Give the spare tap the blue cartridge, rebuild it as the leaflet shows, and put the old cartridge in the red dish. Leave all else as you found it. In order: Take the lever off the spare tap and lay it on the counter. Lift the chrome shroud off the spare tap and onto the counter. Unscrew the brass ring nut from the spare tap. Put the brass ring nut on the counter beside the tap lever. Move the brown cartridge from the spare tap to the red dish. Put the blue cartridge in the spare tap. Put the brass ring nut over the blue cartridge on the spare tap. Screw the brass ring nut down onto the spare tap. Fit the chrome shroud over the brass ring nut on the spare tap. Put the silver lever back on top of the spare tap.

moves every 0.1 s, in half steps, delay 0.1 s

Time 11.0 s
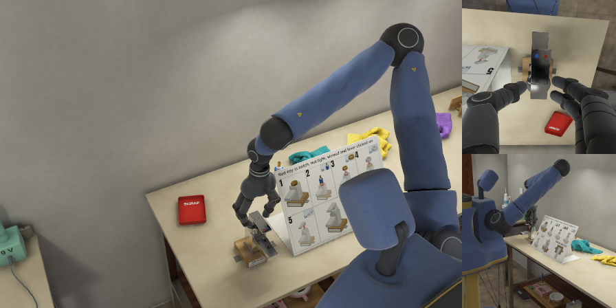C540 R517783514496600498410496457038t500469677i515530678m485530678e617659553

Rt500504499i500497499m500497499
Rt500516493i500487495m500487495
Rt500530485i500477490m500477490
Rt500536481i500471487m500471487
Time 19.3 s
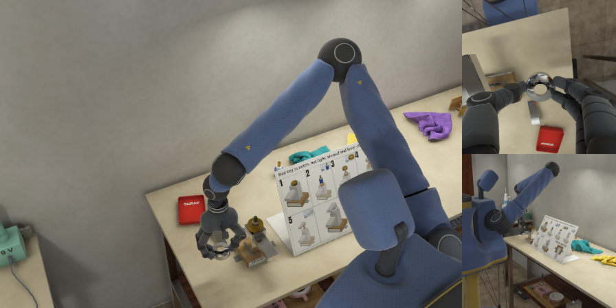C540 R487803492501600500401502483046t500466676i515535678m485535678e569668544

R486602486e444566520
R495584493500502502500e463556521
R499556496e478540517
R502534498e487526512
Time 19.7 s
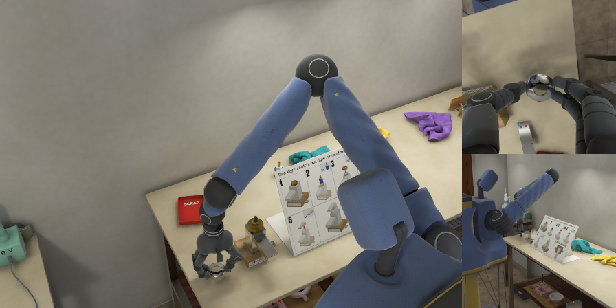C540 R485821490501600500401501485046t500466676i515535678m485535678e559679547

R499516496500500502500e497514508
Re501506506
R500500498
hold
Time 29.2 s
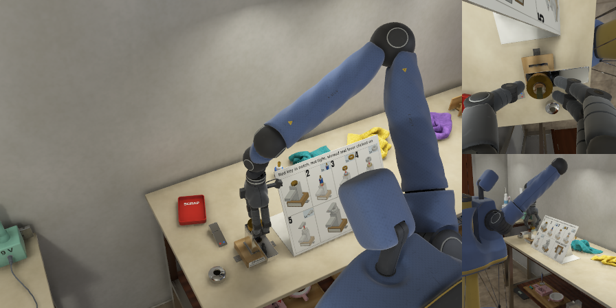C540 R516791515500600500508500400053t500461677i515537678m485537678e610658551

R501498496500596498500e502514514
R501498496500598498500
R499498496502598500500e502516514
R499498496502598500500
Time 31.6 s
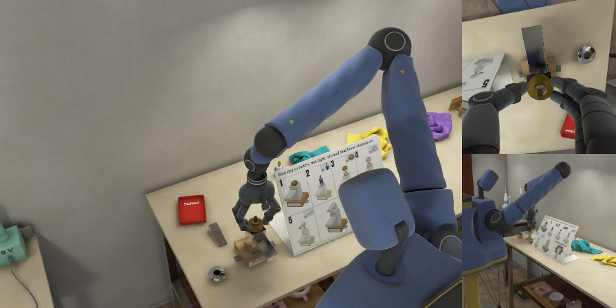C540 R517791515500600500408500461039t500469675i515530677m485532678e610663555

R498496498500400500500
R498496498500398500500e500486488
R498496498500396500500
R497496496500398500500e498486488
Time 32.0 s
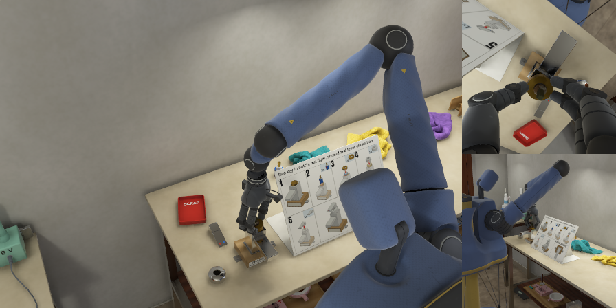C540 R517791515500600500457500410039t500469675i515530677m485531678e610660552

R495496497500398500500
R495496497500398500500e498486486
R497496494500398500500
R497496494500398500500e500486486
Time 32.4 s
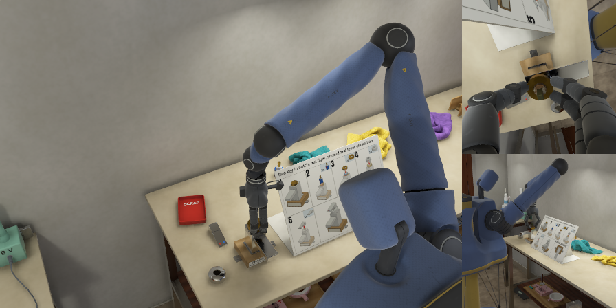C540 R517791515500600500529500404039t500469675i515529677m485531678e609657550

R497496494500398500500
R497496492500398502500e500486488
R499496492500398502500e500486488
R499496492500398500500e500486488
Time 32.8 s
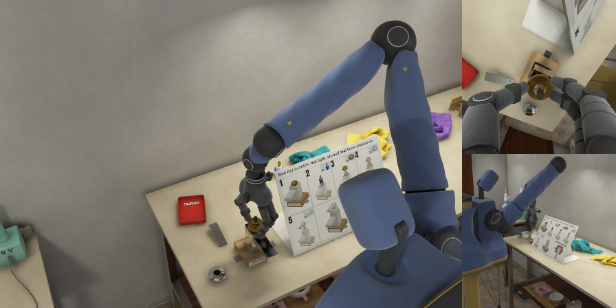C540 R516791515500600500585500448039t500469675i515529677m485531678e609653546

R499496492500398500500e498490488
R501496492498398500500e500488488
R501496492498396500500e500488488
R503496492500398500500e500490488
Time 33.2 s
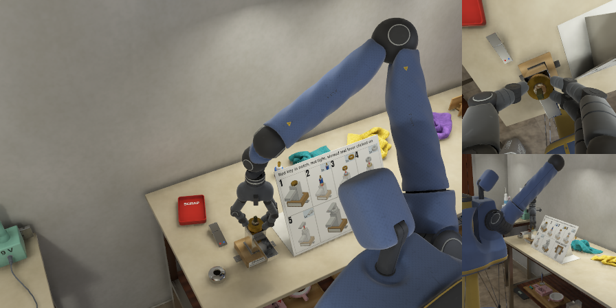C540 R516791515500600500598500519039t500469675i515530677m485531678e608650543

R503496492500398500500e502490488
R503496492498398500500e502488488
R503496494498398500500e500488488
R505496493500398500500
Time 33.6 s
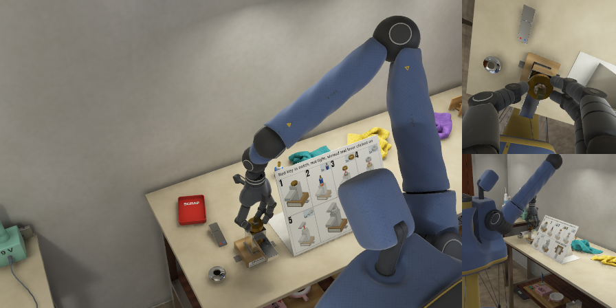C540 R516791514500600500560500580039t500469675i515530677m485531678e608647539

R505496493500400500500e500490488
R505496495500404500500
R505496495498418500500e503492490
R503496495500438498500
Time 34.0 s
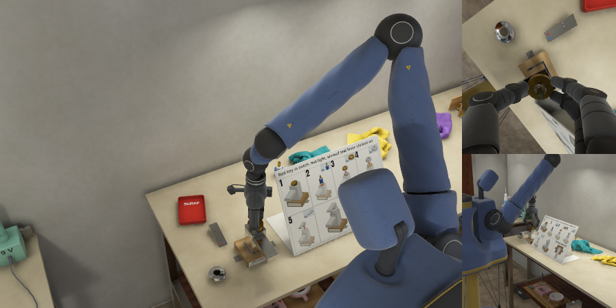C540 R516791514499600500497500600039t500469675i515530677m485531678e608645536

R504496497500468498500
hold
hold
R504498497500496500500t500533487i500474491m500471490
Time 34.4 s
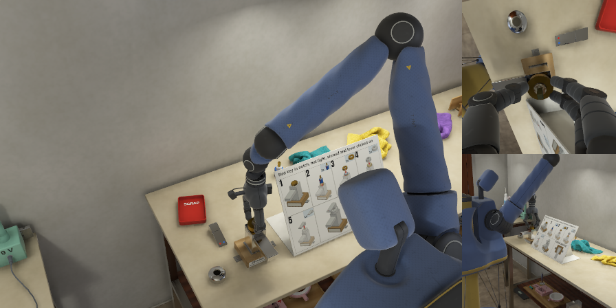C540 R516791514500600500482500598039t500469675i515530677m485531678e608644536

R504498497500494500500t500515496i500488497m500487497
Rt500499500i500500501m500500501
R503498495500504498500t500499500i500502500m500502500
R503498495500526498500t500498500i500503500m500503500
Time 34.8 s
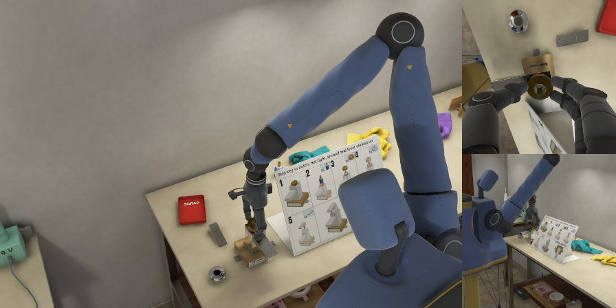C540 R516791514500600500480500598043t500467676i515532678m485533679e608644536

R501498496500550498500t500497499i500503499m500503499e501510510
R500498498500576500500t500495500i500504500m500504500
R497498496500594500500i500504500m500503500e500516518
R498498498502602500500t500497501
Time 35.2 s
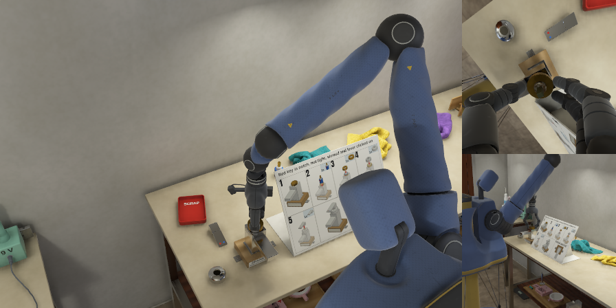C540 R517791514500600500529500596051t500463676i515536678m485537678e609646538

R498498498502602500500e498516518
R498498498500602500500
R498498498500602500500e503518520
R500498498500602500500
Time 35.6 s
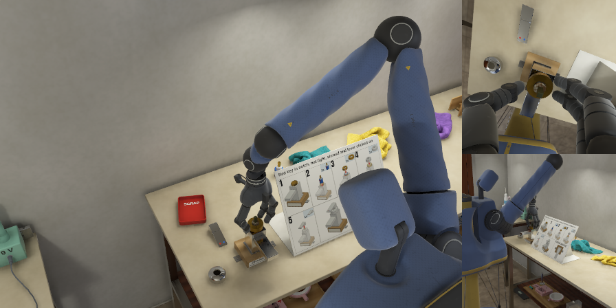C540 R516791514500600500586500551054t500461676i515538678m485537678e609649542

R498498498502602500500e500514516
R498498498502602500500
R500498498500602498500e500516516
R500498500500602498500
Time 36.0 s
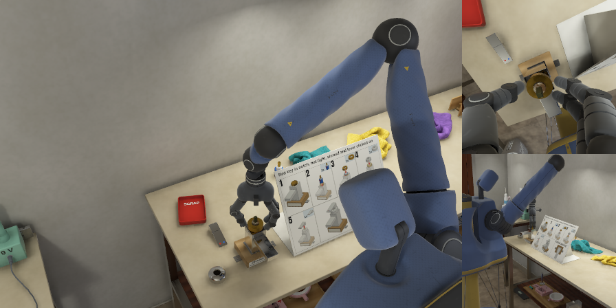C540 R516791515500600500598500479054t500461676i515538678m485537678e609652545

R500498500502602500500e504516516
R500498498502602500500
R502498498500602500500e504516518
R500498498500602500500
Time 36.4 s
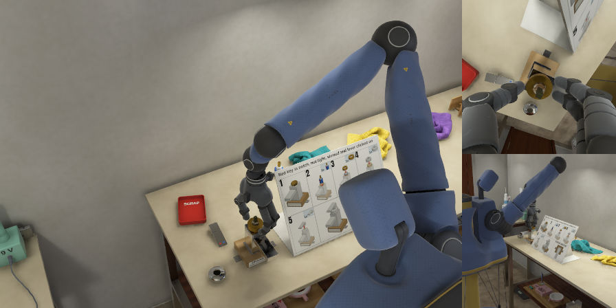C540 R516791515500600500558500419054t500461676i515538678m485537678e610656548

R500498498502600500500e502516516
R501498496500598500500e504518514
R501498496500598500500
R502498498500598498500e502516514
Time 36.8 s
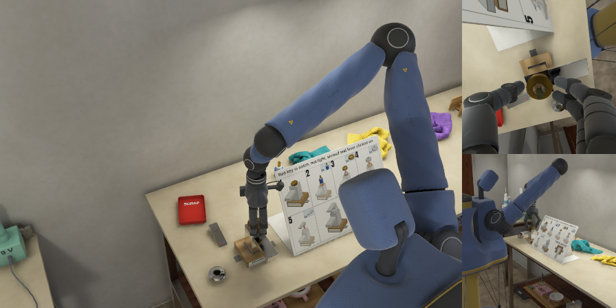C540 R517790515500600500491500400054t500461676i515538678m485537678e610659551

R502498498500598498500
R501498496502598500500e502514512
R501498496502596500500
R499498494500596500500e500514514
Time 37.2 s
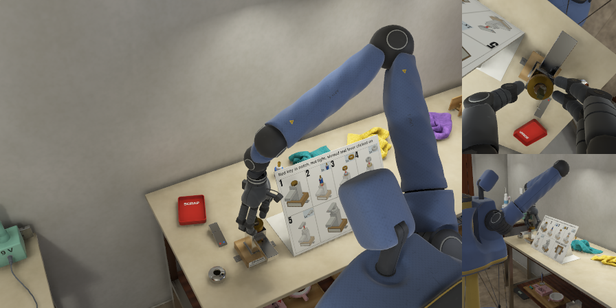C540 R517791515500600500428500430054t500461676i515538678m485537678e610661553

R499498496500598500500
R499498496500592500500e502514512
R499498496500576500500
R499498496500554500500
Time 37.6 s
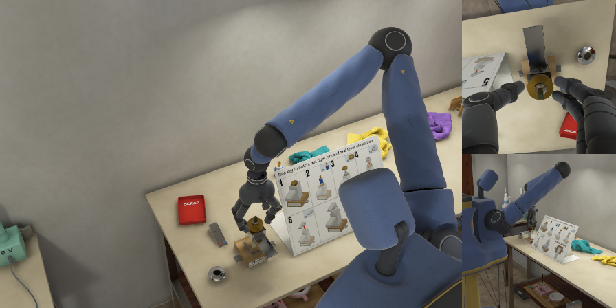C540 R517791515500600500401500488054t500461676i515538678m485537678e610663556

R499498496500528500500
hold
hold
Rt500503500i500497500m500496500
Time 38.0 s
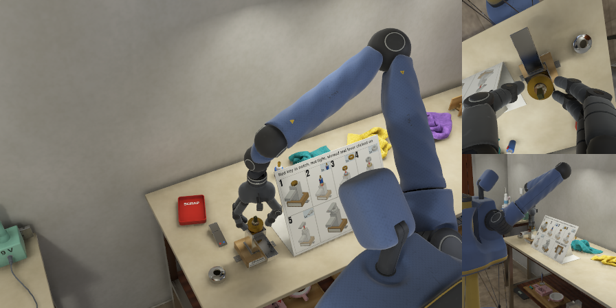C540 R517791514500600500400500500054t500461676i515538678m485537678e610664556

Rt500511500i500489500m500488500
Rt500512500i500488500
Rt500502499i500499499m500498499
R500498498t500512495i500492497m500489496
R500500498500496498500t500527489i500481493m500478492
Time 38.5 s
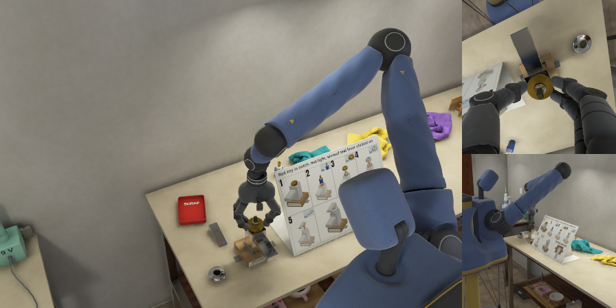C540 R517791514500600500400500500043t500467677i515532678m485533679e610664556

R500498498500476500500t500535484i500473491m500471489e499496496
R500496498500450500500
R500496498500424500500t500536484i500472490m500469489e501490492
R498498498500406500500t500535485
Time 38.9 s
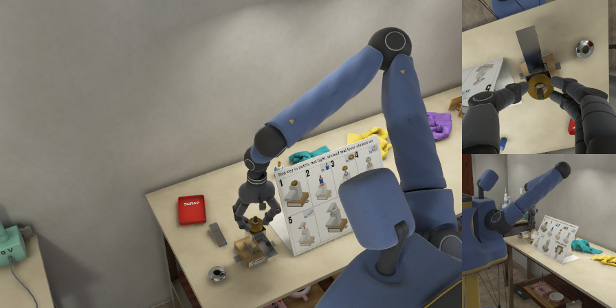C540 R517791515500600500403500476038t500470675i515530677m485531677e610663555

R498498498500400500500e501490490
R498496498500400500500
R497498496500398500500e500488488
R497498496500398500500
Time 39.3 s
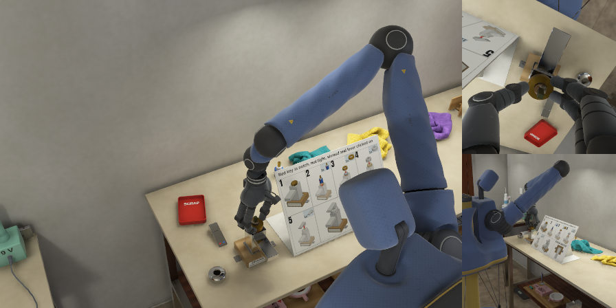C540 R517791515500600500443500418038t500470675i515530677m485531677e610660552

R497496496500398500500e501488490
R497498496500400500500e501488490
R497498494498400500500
R497498494498398500500e501488490
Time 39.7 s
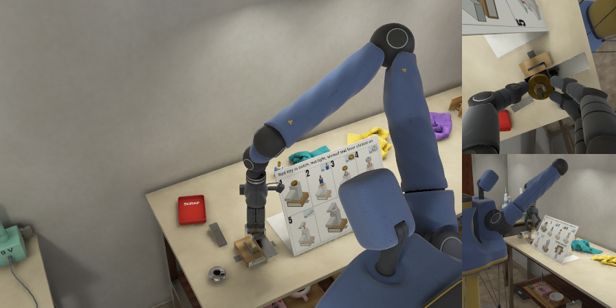C540 R516791515500600501512501401038t500470675i515529677m485531677e609657550

R497498494498396500500
R499498492500398500500e500486488
R499498492500398500500e501488490
R499498492498398500500e501488490
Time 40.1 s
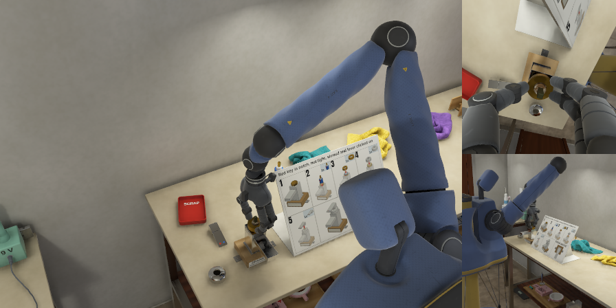C540 R516790515500600501576500435038t500470675i515529677m485530677e609654546

R499498492498398500500e501490490
R501498492498398500500e498490488
R501498492500398500500e498490488
R501498494500398498500e496490488
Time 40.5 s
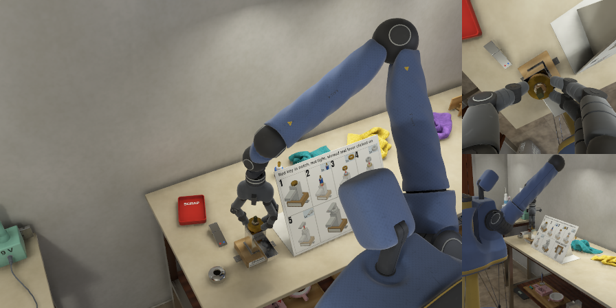C540 R516790515500600500600500503038t500470675i515529677m485530677e609651543

R503498494500398498500
R503498494500400500500e498488488
R503498494500398500500
R503498494500398498500e496486484
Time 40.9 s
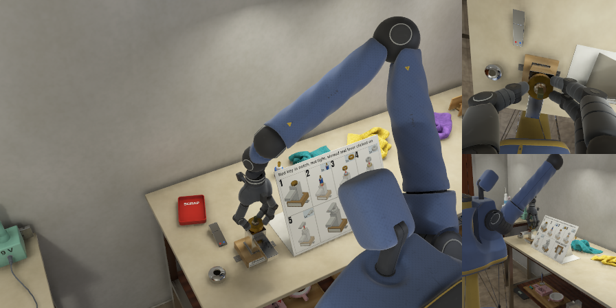C540 R516790514499600500573500569037t500470675i515529677m485530677e609648540

R503498495500398498500
R503498495500398500500e498486484
R503498495500412500500
R503498495500428500500
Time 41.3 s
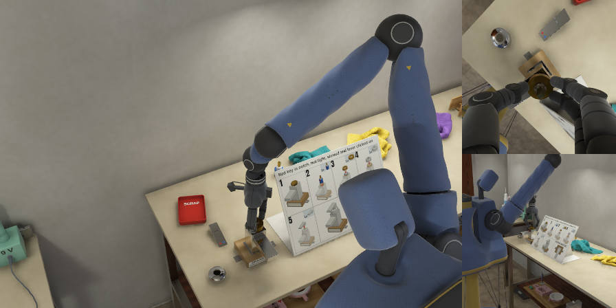C540 R516790514499600500508500600038t500470675i515530677m485530677e608645537

R504498497500456498500
R504498497502482498500
hold
hold
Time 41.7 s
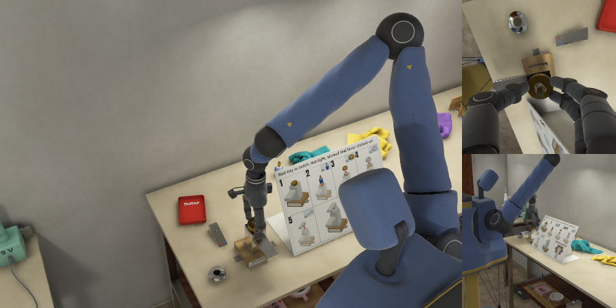C540 R516790514500600500482500598037t500470675i515530677m485530677e608644536

R502500498500498500500t500522492i500483495m500481495
R502500498500496500500t500504499i500497499m500497499e501498496
R502500498502496500500t500499500i500501500m500501500e501498496
R501500496502502500500t500498500i500502500m500502500
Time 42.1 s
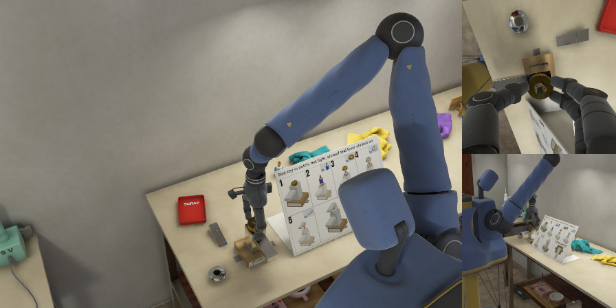C540 R516790514500600499479501598040t500469675i515531677m485531678e608644535

R501500496502526500500t500497500i500503500m500503500
R500498498502552500500t500496500i500503500m500503500e502508512
R500498498500576500500m500503500
R497498496500592500500e503514520
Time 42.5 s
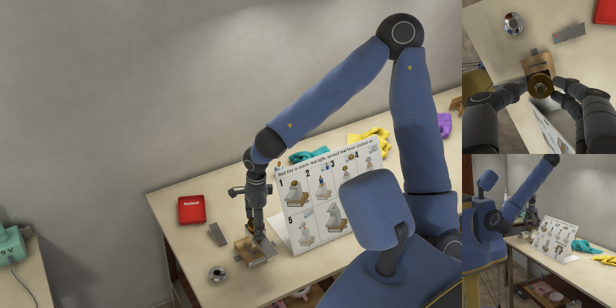C540 R516790514500600500503500600047t500465675i515535677m485535678e608646537

R498500498502602500500i500501500
R498498498502602500500t500498501i500502500m500501500e500514516
R498498498500602500500m500501500
R498498498500602500500t500498501e503516520
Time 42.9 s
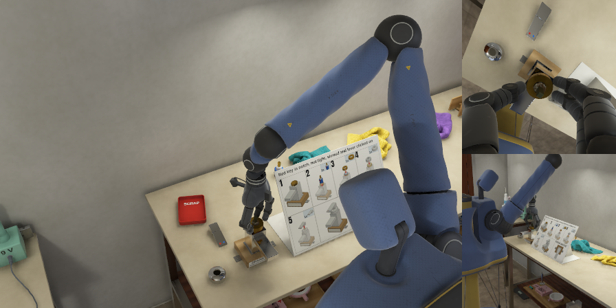C540 R516790514500600500568500573051t500463676i515536677m485537678e609648541

R500498498500602500500
R500496498502602500500t500499500e502516516
R500498498502602500500i500501501
R498498498502602498500e500514516
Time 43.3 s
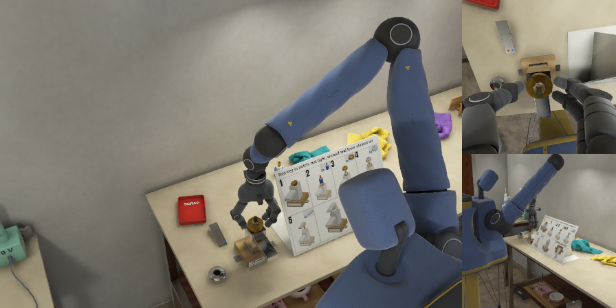C540 R516790514500600500600500508053t500462676i515537677m485537678e609652544

R500498500500602500500
R500498498500602500500e502516518
R502498498500602500500
R500498498502602498500e498516516
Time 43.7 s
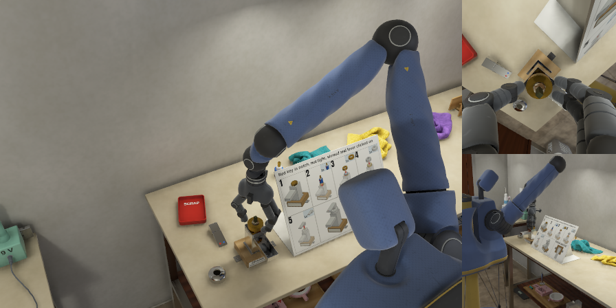C540 R516790515500600500579500438054t500461676i515538678m485537678e610655548

R500498498502602498500e502516514
R500498498502600500500
R502498498500600500500e506516515
R502498498500598500500
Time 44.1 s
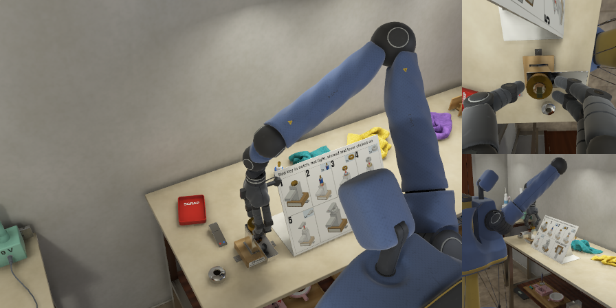C540 R516790515500600500518500402054t500461676i515538678m485537678e610658550

R501498496500598500500e502514514
R499500496502596500500
R499498496502598500500e502516514
R501498496500598500500
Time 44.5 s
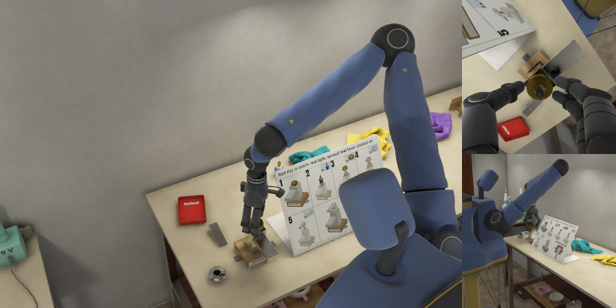C540 R517790515500600500450500414054t500461676i515538678m485537678e610660553

R501498496500598500500e504516514
R501498496500598500500
R499498496500592500500e499512510
R499498496500576500500
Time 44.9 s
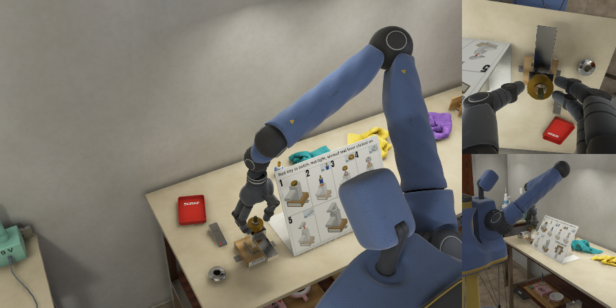C540 R517790515500600500405500467054t500461676i515538678m485537678e610663555

R499498496500554500500
R499498496500528500500
hold
hold
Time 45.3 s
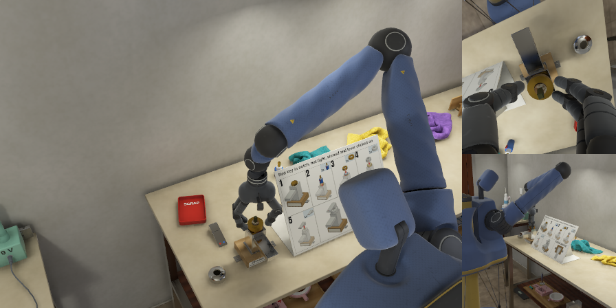C540 R517790515500600500400500500054t500461676i515538678m485537678e610664556

Rt500503500i500496500m500497500
Rt500511500i500488500m500488500
Rt500511500i500488500
Rt500503499i500497499m500498499
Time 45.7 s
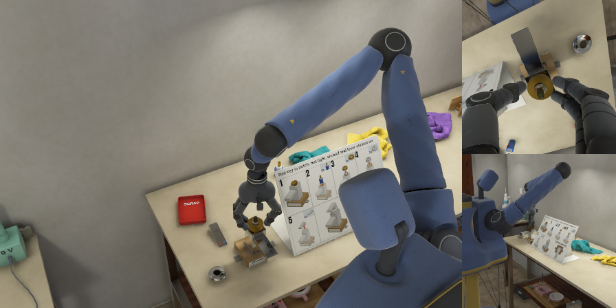C540 R517790515500600500400500500043t500467677i515532679m485532679e610664556

Rt500515495i500488496m500488496
Rt500530487i500477491m500477491
Rt500536484i500471489m500471489
R498496498500496498500
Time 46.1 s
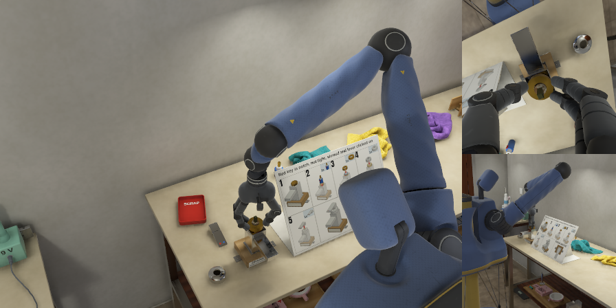C540 R517790515500600500400500499039t500469675i515531677m485531677e610664556

R498496498500476498500t500536484i500470489m500469489
R498498498500450500500e501492494
R500498498500426500500m500470490
R499498496500408500500e503488490
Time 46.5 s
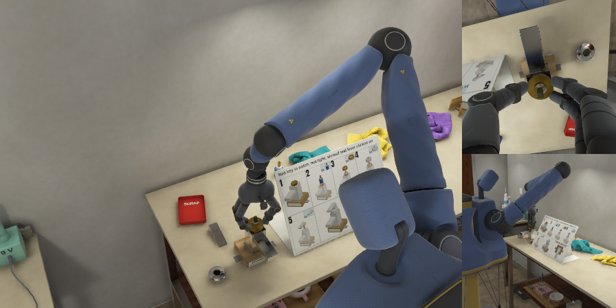C540 R517790515501600500405500468039t500470675i515530677m485531677e610662555

R497498496500400500500
R497498496500398502500e503490492
R497498496500398502500
R497498496500398500500e501488490
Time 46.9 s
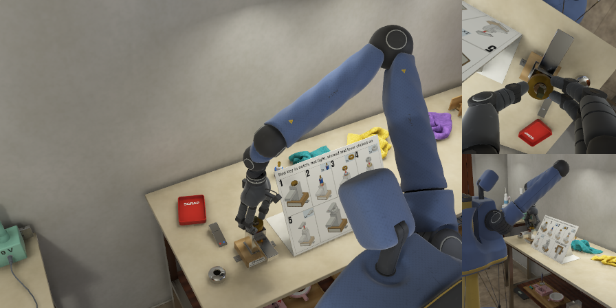C540 R517790515500600500451500413038t500469675i515530677m485530678e610660552

R497498496500398500500
R497498494498398500500e501488490
R497498494498398500500
R497498494500396500500e499488490
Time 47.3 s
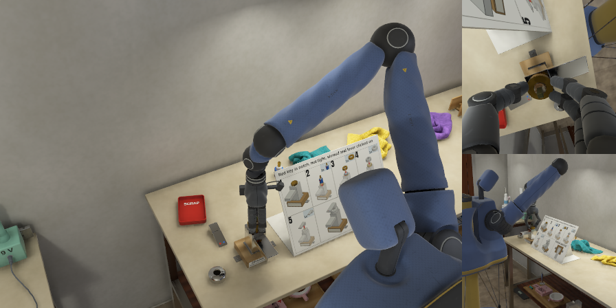C540 R516790515501600500521500402038t500469675i515530677m485530678e609657549

R499498494500398500500e500488488
R499498494498398500500
R499498494498398500500e503490490
R499498494498398500500
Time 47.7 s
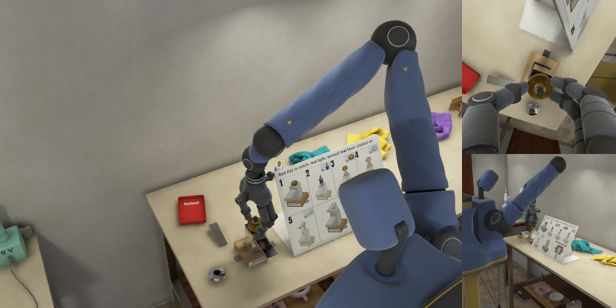C540 R516790515500600500582500442038t500469675i515530677m485530678e609654546

R499498492500398500500e498486486
R501498492498398500500e498486486
R501496492498398500500e500486486
R501498494500398500500e500490488
